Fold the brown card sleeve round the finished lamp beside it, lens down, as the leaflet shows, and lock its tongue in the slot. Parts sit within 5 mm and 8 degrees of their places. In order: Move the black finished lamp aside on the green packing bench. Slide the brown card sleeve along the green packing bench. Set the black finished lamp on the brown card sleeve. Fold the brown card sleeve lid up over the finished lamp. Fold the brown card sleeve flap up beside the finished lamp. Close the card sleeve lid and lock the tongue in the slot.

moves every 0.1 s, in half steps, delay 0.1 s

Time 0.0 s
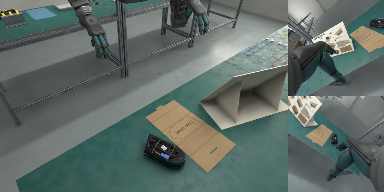C541 R453603440501600500565500424096t515488623i521606624m504606625r487607622e401491509 L561601491500600500435500576096t515512623i521394624m504394625r487393622e554619571

hold
B500496500
B500487500
B500474500
B500461500
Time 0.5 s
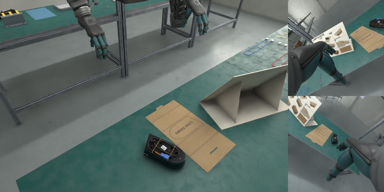C541 R451604439501600500565500424096t515488623i521606624m504606625r487607622e399491508 L559601490501600501435500576096t515512623i521394624m504394625r487393622e552619570

B500450500
B500441500
B500435500
B500432500
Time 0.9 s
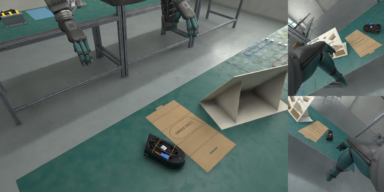C541 R435604425501600500565500424096t515488623i521606624m504606625r487607622e385491496 L543601476500600500435500576096t515512623i521394624m504394625r487393622e538619558

B500432500
B500435500
B500441500
B500450500
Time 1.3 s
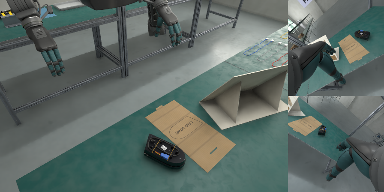C541 R414603407501600500565500424096t515488623i521606624m504606625r487607622e364491478 L521601458500600500435500576096t515512623i521394624m504394625r487393622e517619540

B500461500
B500473500
hold
hold
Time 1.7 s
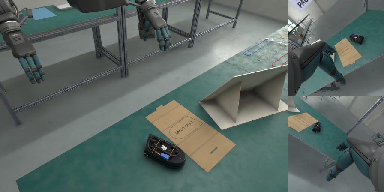C541 R402603397501600500565500424096t515488623i521606624m504606625r487607622e351491467 L510601448500600500435500576096t515512623i521394624m504394625r487393622e504619529

hold
hold
hold
hold
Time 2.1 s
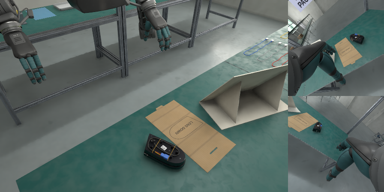C541 R403603398501600500565500424096t515488623i521606624m504606625r487607622e351491467 L511601449500600501435500576096t515512623i521394624m504394625r487393622e504619529

hold
hold
hold
hold
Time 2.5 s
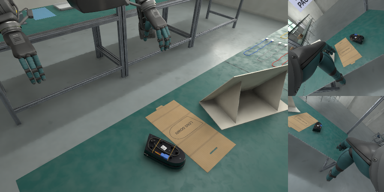C541 R403603398501600500565500424096t515488623i521606624m504606625r487607622e351491467 L510601449500600500435500576096t515512623i521394624m504394625r487393622e503619528

R502500498
R505500493498498498500
R511498488495498495500
R516498482491496493500
R519496475489496491500
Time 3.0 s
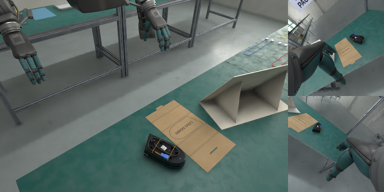C541 R404603396502600499565498424096t515488623i521606624m504606625r487607622e350492466 L510601449500600500435500576096t515512623i521394624m504394625r487393622e503619528

R524496470487496490500
R527494464484496488500
R533492459482494486500
R536490455480494485500
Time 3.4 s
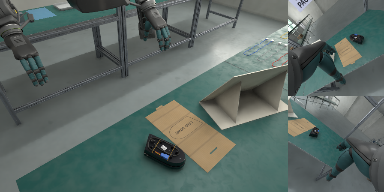C541 R409602390509599490567486427096t515488623i521606624m504606625r487607622e346497463 L510601449500600500435500576096t515512623i521394624m504394625r487393622e503619528

R539488448478496483500e470552472
R541486444475498481500
R543484442473498481500
R544482440471500482500e479566464
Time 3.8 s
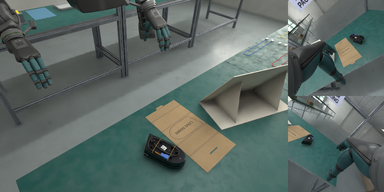C541 R417600379521595476566468433096t515488623i521606624m504606625r487607622e341507457 L510601449500600500435500576096t515512623i521394624m504394625r487393622e503619528

R546478435469504482500e481572462
R544476434467506480500e485580462
R544476434467508480500e490584459
R544478434469512482500e496588458
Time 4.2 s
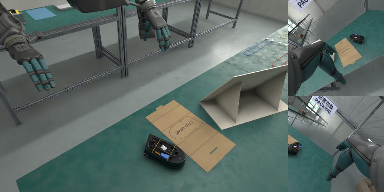C541 R427595366532584456560446441096t515488623i521606624m504606625r487607622e337521449 L510601449500600500435500576096t515512623i521394624m504394625r487393622e503619528

R543478432472516484500e502592457
R542480434474518483500e512596456
R538484436474522485500e520594457
R538488440476526487500
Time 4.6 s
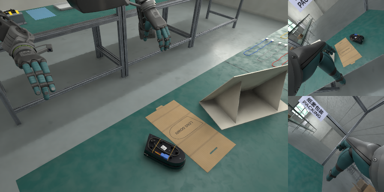C541 R436590351537569437547428448096t515488623i521606624m504606625r487607622e337540441 L510601449501600501435500576096t515512623i521394624m504394625r487393622e503619528

R539494444480528489500
R539496448487528490500
R540502454491530493500e559590462
R543510462496532497500
